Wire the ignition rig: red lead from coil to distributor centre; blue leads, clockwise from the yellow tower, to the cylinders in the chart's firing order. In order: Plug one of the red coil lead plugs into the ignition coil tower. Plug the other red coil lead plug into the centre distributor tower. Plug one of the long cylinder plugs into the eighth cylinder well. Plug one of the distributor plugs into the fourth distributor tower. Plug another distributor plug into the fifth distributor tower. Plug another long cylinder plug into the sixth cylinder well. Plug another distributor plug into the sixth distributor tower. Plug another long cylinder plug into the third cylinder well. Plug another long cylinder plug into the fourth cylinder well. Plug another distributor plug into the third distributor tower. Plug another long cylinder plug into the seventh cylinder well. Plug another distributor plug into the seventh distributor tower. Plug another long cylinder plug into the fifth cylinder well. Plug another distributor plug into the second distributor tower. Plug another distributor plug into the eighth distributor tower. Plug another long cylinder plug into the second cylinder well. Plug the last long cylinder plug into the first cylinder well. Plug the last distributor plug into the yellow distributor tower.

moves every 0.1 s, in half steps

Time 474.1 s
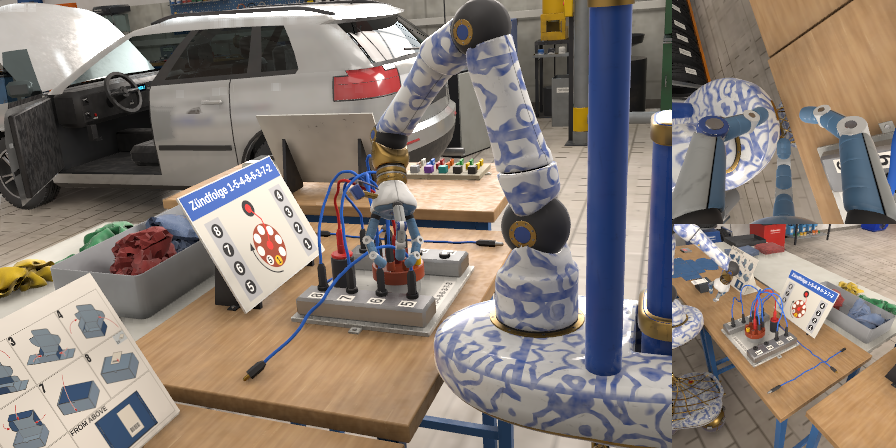C517 R513619571498582443487556582042t500471647i525514646m475514646e554517557

R409532451533530476500
R402538457533544484500
R400542466529558492500
R397546474524568497500
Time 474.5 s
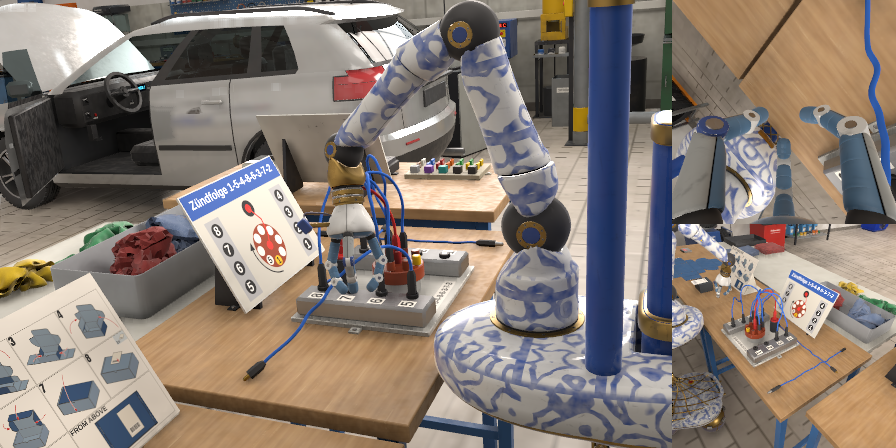C517 R491627562498594465521535591042t500471647i525514646m475514646e547518553

R401544483520572501500
R407540487518574503500
R414536491514572503500
R420534496512570503500
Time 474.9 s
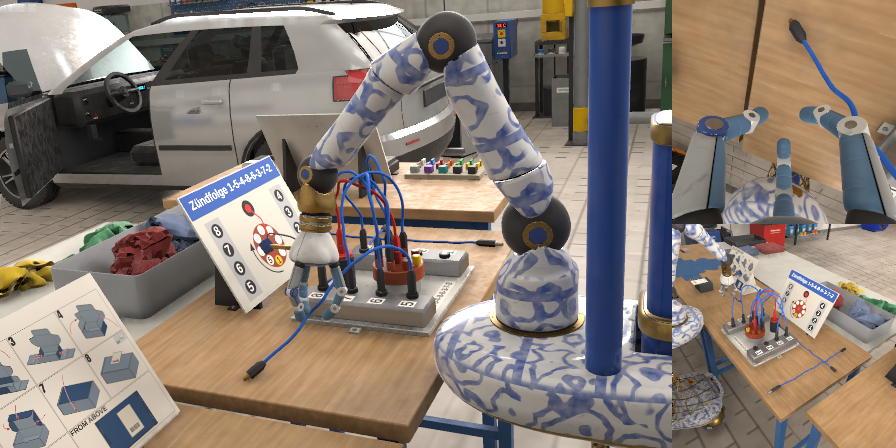C517 R470636559485597482565524572042t500471647i525514646m475514646e537521549

R426530504512568501500
R431528510514566499500
R433530516516564499500
R433534518516560501500
